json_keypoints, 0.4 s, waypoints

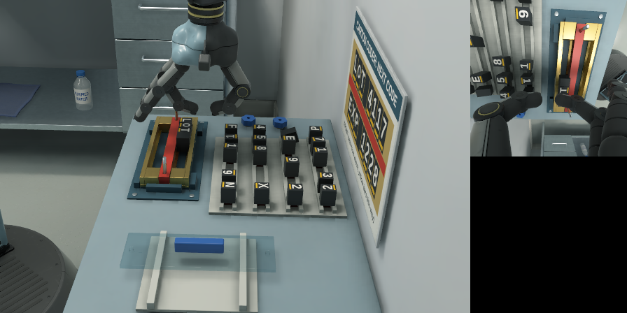R 649 261 86, -3 0 -100, -79 -62 2, 21, tips 0 -23 157, 30 112 167, 0 21 160, -30 110 168. Base. Camera 1296 -446 572, -54 66 -52, 77 64 2
{"arm": {"points": [653.1, 260.6, 206.0, 665.3, 273.7, 85.6, 633.2, 248.5, 86.6], "thumb": [0.0, -23.1, 157.5], "index": [30.3, 112.4, 166.8], "middle": [0.0, 21.1, 160.2], "ring": [-30.3, 110.5, 168.2]}, "base": [0.0, 0.0, 0.000]}

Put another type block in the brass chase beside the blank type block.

{"arm": {"points": [714.3, 343.4, 199.6, 726.6, 355.1, 79.1, 694.5, 329.4, 80.3], "thumb": [0.0, -23.5, 157.6], "index": [30.3, 123.4, 157.8], "middle": [0.0, 21.7, 160.1], "ring": [-30.3, 124.3, 156.8]}, "base": [-0.6, 0.0, 0.000]}
